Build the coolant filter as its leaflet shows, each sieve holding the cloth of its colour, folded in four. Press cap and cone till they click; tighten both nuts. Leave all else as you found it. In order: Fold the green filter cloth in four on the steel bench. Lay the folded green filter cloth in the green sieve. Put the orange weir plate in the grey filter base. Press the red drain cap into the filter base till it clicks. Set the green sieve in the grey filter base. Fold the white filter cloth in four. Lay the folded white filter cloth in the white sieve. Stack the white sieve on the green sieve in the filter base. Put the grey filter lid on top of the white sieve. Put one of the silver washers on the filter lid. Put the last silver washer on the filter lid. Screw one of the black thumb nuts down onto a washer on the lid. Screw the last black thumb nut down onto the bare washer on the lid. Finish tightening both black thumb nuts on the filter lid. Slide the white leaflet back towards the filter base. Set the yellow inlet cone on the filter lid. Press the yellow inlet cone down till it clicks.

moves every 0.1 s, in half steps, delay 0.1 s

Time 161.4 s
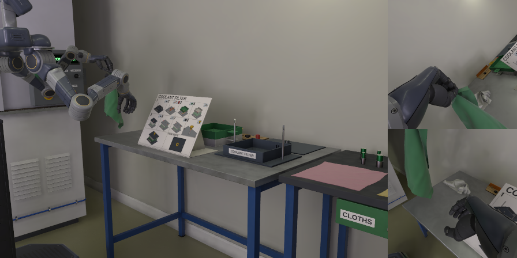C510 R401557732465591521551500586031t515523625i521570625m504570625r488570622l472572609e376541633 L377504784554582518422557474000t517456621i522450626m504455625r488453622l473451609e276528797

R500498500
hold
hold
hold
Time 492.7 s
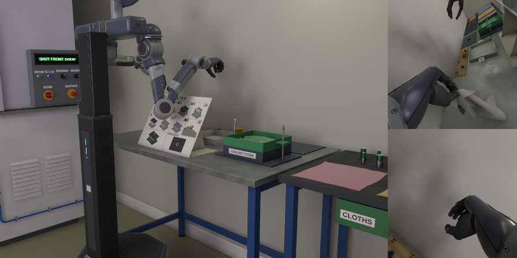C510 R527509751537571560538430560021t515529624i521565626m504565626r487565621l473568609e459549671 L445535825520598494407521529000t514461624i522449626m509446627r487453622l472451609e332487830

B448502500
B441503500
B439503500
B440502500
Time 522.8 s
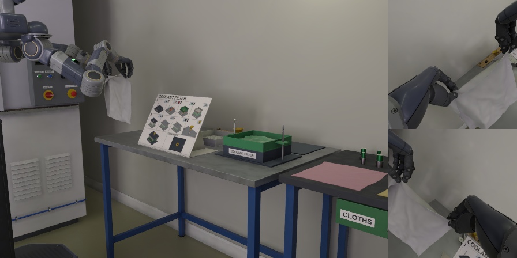C510 R404510751515590540549458577000t513543624i522547625m503549626r487547622l473549609e387516643 L371511787541590514422542454000t514461624i522449626m509446627r487453622l472451609e262466809

hold
hold
hold
hold
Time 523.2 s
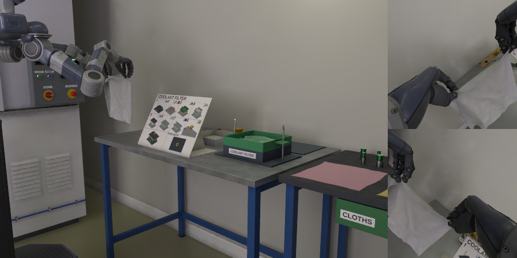C510 R404510751515590540549458577000t513543624i522547625m503549627r487547622l473549609e387516643 L371511787541590514422542454000t514461624i522449626m509446627r487453622l472451609e262466809

hold
hold
hold
hold
hold
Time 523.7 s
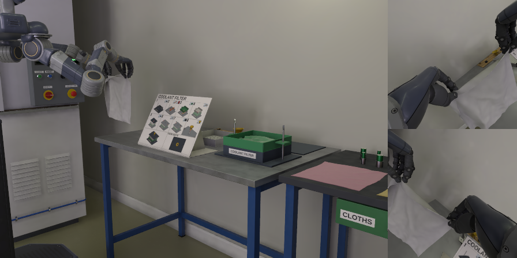C510 R404510751515590540549458577000t513543624i522547625m503549627r487547622l473549609e387516643 L371511787541590514422542454000t514461624i522449626m509446627r487453622l472451609e262466809

hold
hold
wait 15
R499494507498502496500 L498508506491498495500
R497490516495504493500 L499516514480496489500
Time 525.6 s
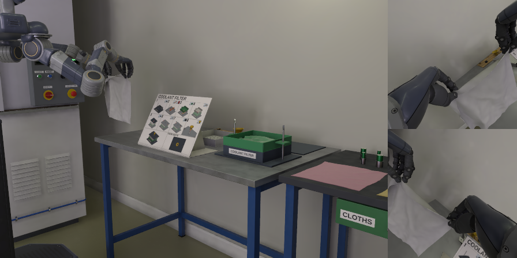C510 R404510751515590540549458577000t513543624i522547625m503549627r487547622l473549609e387516643 L371511787541590514422542454000t514461624i522449626m509446627r487453622l472451609e262466809

R495488519495504493500 L499522517477496487500
R495486519496504492500 L499522517477496487500e479544504
R495486519495506491500 L502524514479496488500
R496486517495506491500 L504524508479496488500
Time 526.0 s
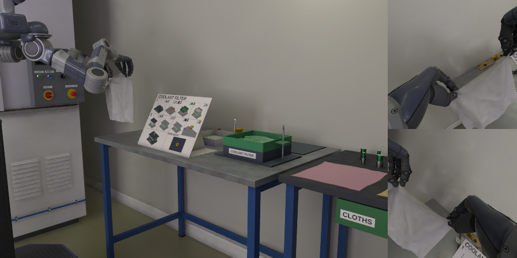C510 R404508755521591536549458577000t513543624i522547625m503549627r487547622l473549609e390513648 L372515790548588501427540445000t514461624i522449626m509446627r487453622l472451609e257475811

R496488517496504492500 L507524508479494488500
R496488517496504492500 L507524508478494485500
R496488517495504491500 L508526506478496485500
R496488517495504491500 L508526506479496488500e491548492
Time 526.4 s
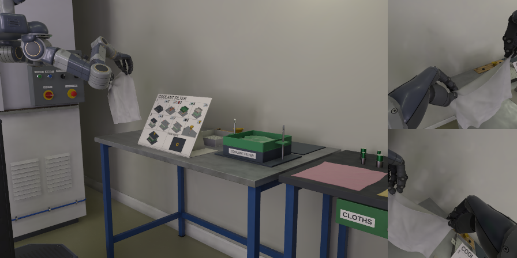C510 R404506759528590532549458576000t513543624i522547625m503549627r487547622l473549609e393508655 L374521792556582489433537436000t513461624i522449626m509446627r487453622l472451609e253487810

R495488516493504492500 L510526503479496488500e496550489
R495488516493504492500 L512526502477494487500e496556486
R496488517496504492500 L513524500477494487500
R496488517496506492500 L513524500479496488500
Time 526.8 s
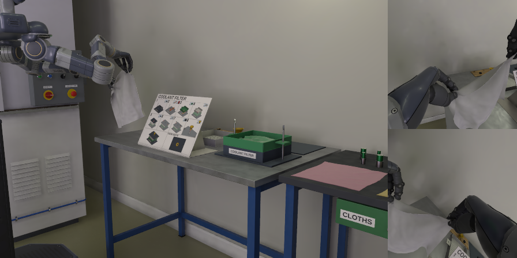C510 R403503763535590527549458577000t513543624i522547625m503549627r487547622l473549609e395504661 L376526792564573477438532428000t513461624i521449626m509446627r487453622l472451609e252499808

R496488517495506491500e506472531 L514524498479496488500
R496486517495504491500 L514522498479496488500
R496486517495504491500 L515520497477496487500
R497488516495504491500 L515518497477494487500
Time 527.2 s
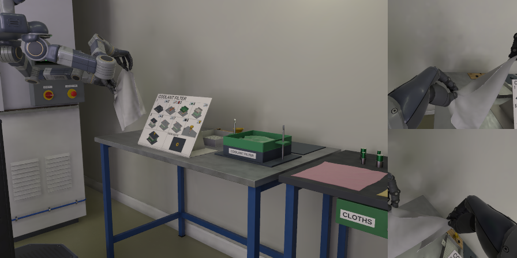C510 R403501767541588522549458576000t513543624i522547625m503549627r487547622l473549609e396498668 L380531792571563468443524421000t513461624i521449626m509445627r487453622l472451609e252510804

R496488517496504492500 L517516495479494488500
R497488516495504493500 L518514494480496487500
R497486516495504491500 L517514495479496488500
R496488517495506491500 L517512495479494488500
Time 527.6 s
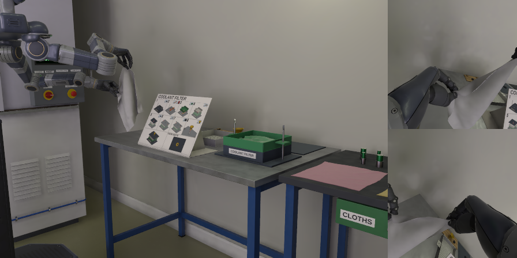C510 R403498771547587518549458577000t513543624i522547625m503549627r487547622l473549609e396494674 L385535791578549461448516416000t513461624i521449626m509445627r487453622l472451609e253521797

R496488517496506492500 L517508495477494487500
R496488517496504492500 L517508495477496487500
R496488517495504491500 L515506497479496488500
R496488515495504491500 L514506496480496489500
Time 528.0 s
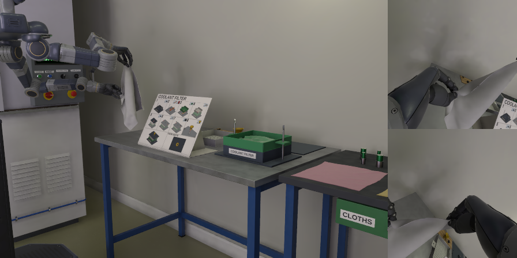C510 R403496775553584513549458576000t513543624i522547625m503549627r487547622l473549609e395490681 L389537791583535457452506413000t513461624i521449626m509445627r487453622l472451609e256529791

R497492507 L508502496488496493500
L501500498
hold
hold
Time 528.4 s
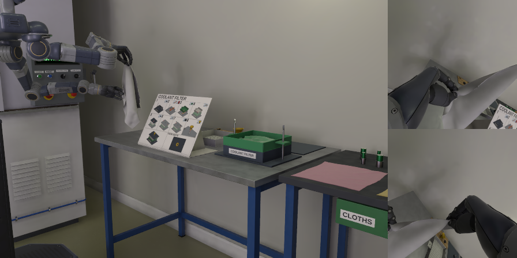C510 R403494777556582510549458576000t513543624i522547625m503549627r487547622l473549609e394488685 L391537791586526456454500411000t513461624i521449626m509445627r487453622l472451609e257533787

hold
hold
Lt507465480i498518490m496513493r500496500l499496501
Lt504488494i499500498m495500497r500488501l498489502
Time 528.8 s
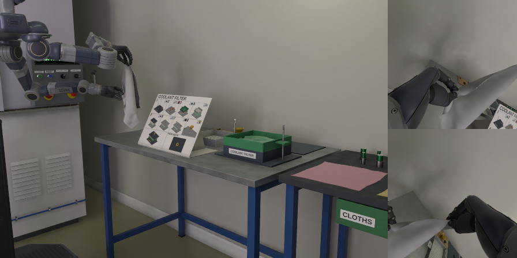C510 R403494777556582510548458576000t513543624i522547625m503549627r487547622l473549609e394488684 L391537791586526456454500411000t513461624i521449626m509445627r487453622l472451609e257533787

Lt502512500i500485500m496486498r499478501l499478501
Lt503520501i500482500m497484498r500477501l501477500
Lt502524502i500479499m498482499r501486499l502485499
Lt500513501i500489500m499491500r501493499l501493499
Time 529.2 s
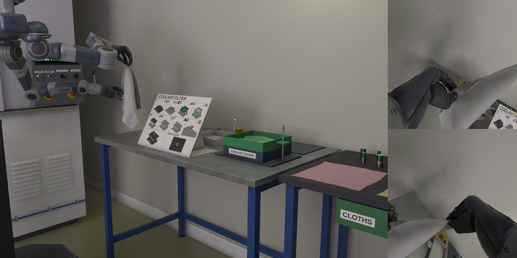C510 R403494777556582510549458576000t513543624i522547625m503549627r487547622l473549609e394488684 L391537791586526456454500411017t515468623i521437625m505435625r487433623l471432611e257533787

Lt500504500i500496500m500498500
Lt500499500
Li500501500
Li500501500
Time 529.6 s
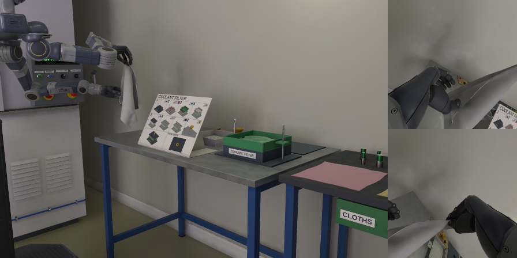C510 R403494777556582510549458576000t513543624i522547625m503549627r487547622l473549609e394488684 L391537791586526456454500411039t515480624i521426625m504427625r488426622l472425610e257533787

hold
hold
L486494504
L474490510
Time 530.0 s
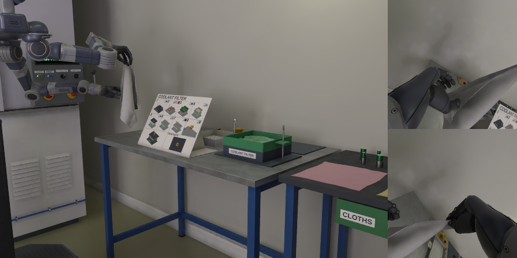C510 R403494777556582510549458576000t513543624i522547625m503549627r487547622l473549609e394488684 L391537791586526456454500411038t515480624i521427625m504427625r488426622l472425610e257533787

L469490513
L469490513e473476524
L469490513e473474524
L469492513e473480517
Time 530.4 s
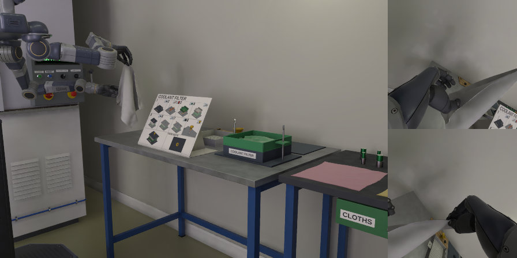C510 R403494777556582510548458576000t513543624i522547625m503549627r487547622l473549609e394488684 L385536794586526456454500411038t515480624i521427625m504427625r488426622l472425610e252530790

L472510513498502496500
L474528513496502492500
L476536514496500492500
L476538514496500492500
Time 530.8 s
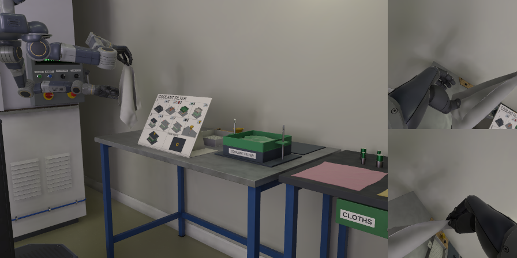C510 R403494777556582510548458576000t513543624i522547625m503549627r487547622l473549609e394488684 L379538797586523455454500411038t515480624i521427625m504427625r488426622l472425610e245529791

L477538512496500492500
L477536512496500492500
L477536512496500492500
L476538514496500492500
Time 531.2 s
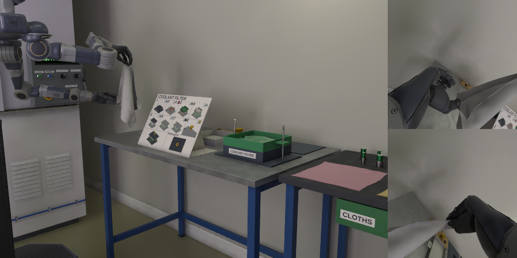C510 R403494777556582510548458576000t513543624i522547625m503549627r487547622l473549609e394488684 L374546800588516455454500411038t515480624i521427625m504427625r488426622l472425610e241532787

L476538514495500493500
L477534512495500493500
L487520507
L494506501
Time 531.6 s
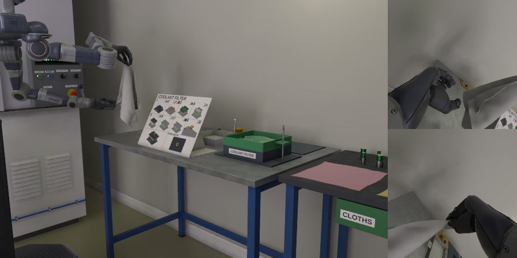C510 R403494777556582510548458576000t513543624i522547625m503549627r487547622l473549609e394488684 L369555804588509454454500411038t515480624i521427625m504427625r488426622l472425610e239533785

hold
hold
hold
hold
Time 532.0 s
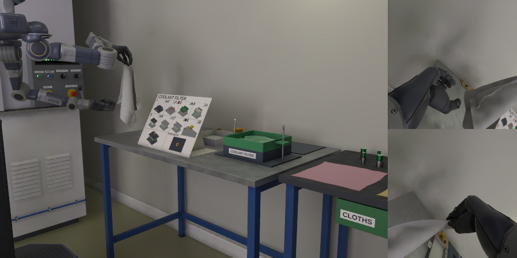C510 R403494777556582510548458576000t513543624i522547625m503549627r487547622l473549609e394488684 L369555804588509454454500411038t515480624i521427625m504427625r488426622l472425610e239533785

hold
hold
hold
hold
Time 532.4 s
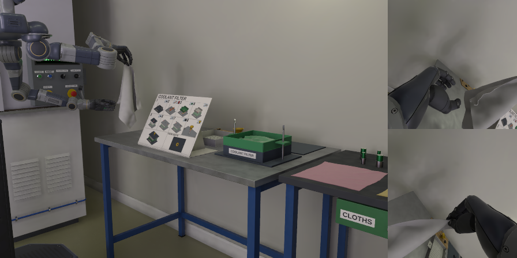C510 R403494777556582510548458576000t513543624i522547625m503549627r487547622l473549609e394488684 L369555804588509454454500411038t515480624i521427625m504427625r488426622l472425610e239533785

hold
hold
hold
hold
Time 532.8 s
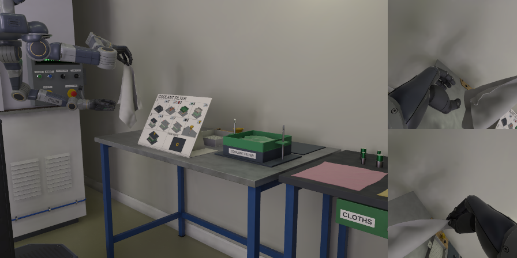C510 R403494777556582510548458576000t513543624i522547625m503549627r487547622l473549609e394488684 L369555804588509454454500411038t515480624i521427625m504427625r488426622l472425610e239533785

hold
hold
hold
hold
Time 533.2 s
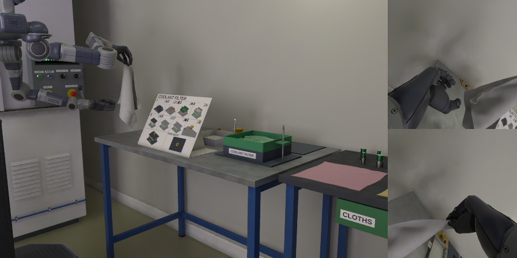C510 R403494777556582510548458576000t513543624i522547625m503549627r487547622l473549609e394488684 L369555804588509454454500411038t515480624i521427625m504427625r488426622l472425610e239533785

hold
hold
hold
hold
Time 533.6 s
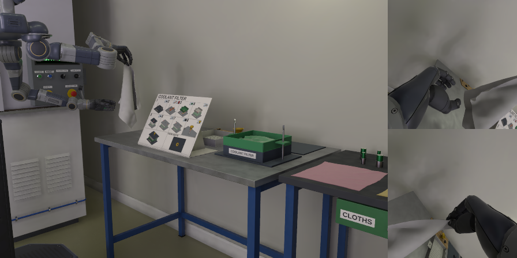C510 R403494777556582510548458576000t513543624i522547625m503549627r487547622l473549609e394488684 L369555804588509454454500411038t515480624i521427625m504427625r488426622l472425610e239533785

hold
hold
hold
hold
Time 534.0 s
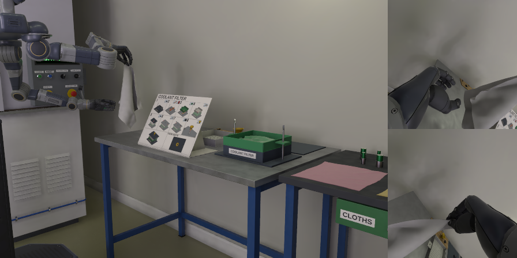C510 R403494777556582510548458576000t513543624i522547625m503549627r487547622l473549609e394488684 L369555804588509454454500411038t515480624i521427625m504427625r488426622l472425610e239533785

hold
hold
hold
hold
L507488485502500501500
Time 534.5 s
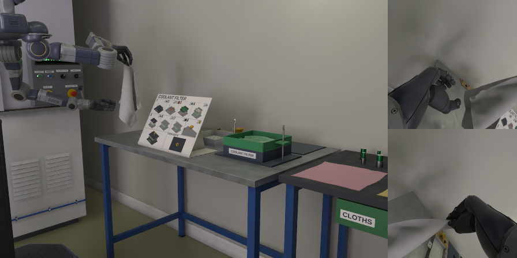C510 R403494777556582510548458576000t513543624i522547625m503549627r487547622l473549609e394488684 L369555804588509454454500411038t515480624i521427625m504427625r488426622l472425610e239533785

L514478473503498505500
L518474465504496508500
L518474465502496507500
L516474467503498505500
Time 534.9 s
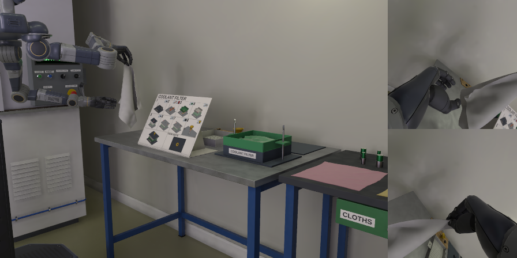C510 R403494777556582510549458576000t513543624i522547625m503549627r487547622l473549609e394488684 L372551799589513456456499410038t515480624i521427625m504427625r488426622l472425610e240535783

L515476468503498505500
L508486481502498504500
hold
L498498499
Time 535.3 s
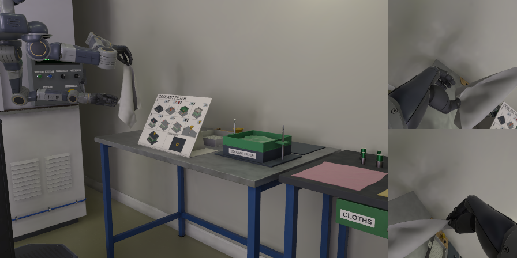C510 R403494777556582510549458576000t513543624i522547625m503549627r487547622l473549609e394488684 L375547794589517458457500410038t515480624i521427625m504427625r488426622l472425610e241539779

hold
hold
hold
hold
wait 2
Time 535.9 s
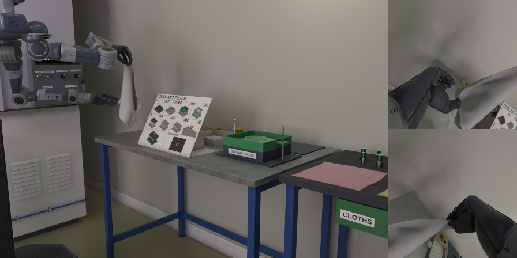C510 R403494777556582510549458576000t513543624i522547625m503549627r487547622l473549609e394488684 L375547794589517458457500410038t515480624i521427625m504427625r488426622l472425610e241539779

hold
hold
L509500492
L518502487
L521504486
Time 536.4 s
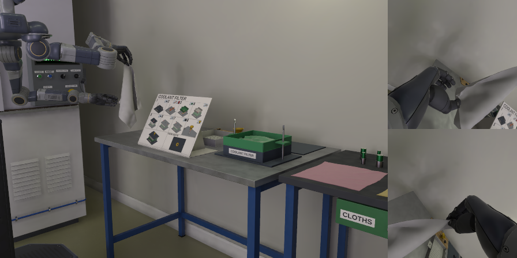C510 R403494777556582510548458576000t513543624i522547625m503549627r487547622l473549609e394488684 L376547794589517458457500410038t515480624i521427625m504427625r488426622l472425610e242539778

L521504486
L521504486
L521502486
L521502486
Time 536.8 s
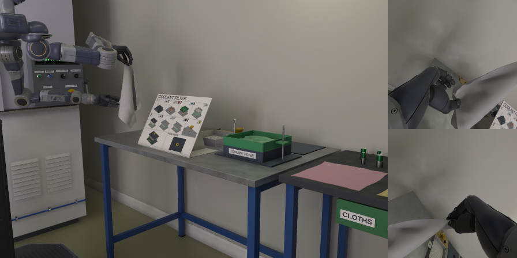C510 R403494777556582510549458576000t513543624i522547625m503549627r487547622l473549609e394488684 L382549791589517457457500410038t515480624i521427625m504427625r488426622l472425610e249542776

L520504485
L520504488
L519504489
L510502490
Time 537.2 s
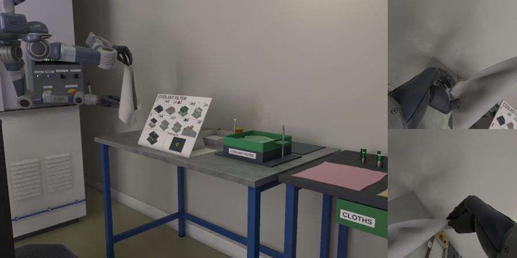C510 R403494777556582510549458576000t513543624i522547625m503549627r487547622l473549609e394488684 L387550789589517457457500410038t515480624i521427625m504427625r488426622l472425610e254543773

hold
hold
hold
hold
hold
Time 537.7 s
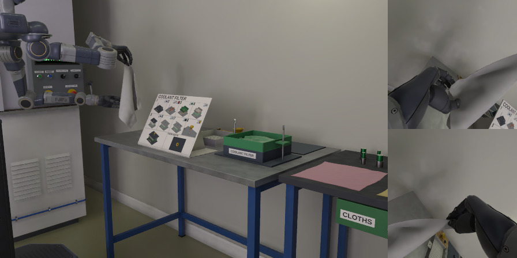C510 R403494777556582510548458576000t513543624i522547625m503549627r487547622l473549609e394488684 L388550788589517458457500410038t515480624i521427625m504427625r488426622l472425610e254544772

hold
hold
hold
L498498499
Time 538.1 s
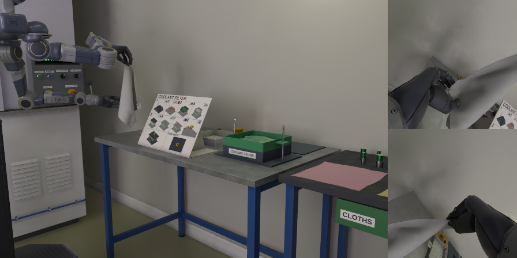C510 R403494777556582510549458576000t513543624i522547625m503549627r487547622l473549609e394488684 L388550788589517458457500410038t515480624i521427625m504427625r488426622l472425610e254544772

hold
hold
hold
hold
hold
